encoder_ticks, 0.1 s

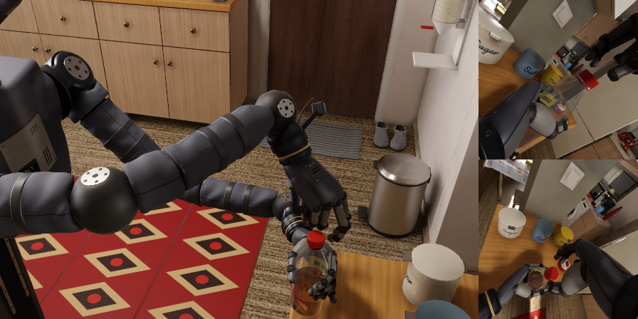R joints 98 -3 -87 51 58 -92 81, 691 6 1128, 0 0 -100, 86 -51 0, 48, tips 15 15 125, 24 78 126, 6 78 125, -10 41 64, -22 39 59. L joints 41 -1 -8 53 89 -56 4, 681 -28 1003, -17 -98 -7, -99 17 0, 27, tips 18 -22 122, 21 -68 124, 4 -60 125, -13 -67 121, -28 -99 105. Torso joints 735. Camera 703 -639 1714, -20 79 -58, 97 25 0
3164,2020,1055,2628,2706,999,2973,48,15,15,125,24,78,126,6,78,125,-10,41,64,-22,39,59,2519,2040,1955,2645,3058,1408,2092,27,18,-22,122,21,-68,124,4,-60,125,-13,-67,121,-28,-99,105,735

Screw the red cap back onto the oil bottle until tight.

3164,2020,1055,2628,2705,999,2972,48,15,15,124,24,78,126,6,79,125,-10,41,65,-22,39,59,2520,2039,1955,2644,3059,1408,2091,12,21,-52,113,20,-52,120,5,-51,121,-12,-66,121,-28,-99,105,735
